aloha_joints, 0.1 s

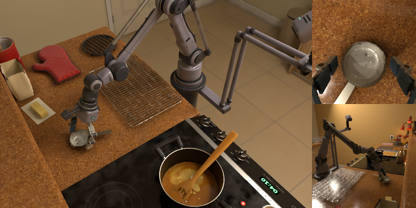R joints -4 26 126 3 64 -6, 571 54 18, 43 8 -90, 18 -98 0, 96. Camera 691 725 869, -39 -56 -73, -82 58 -1
[-0.077, 0.456, 2.198, 0.047, 1.122, -0.113, 0.90]

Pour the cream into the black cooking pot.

[-0.077, 0.456, 2.197, 0.047, 1.122, -0.113, 0.91]
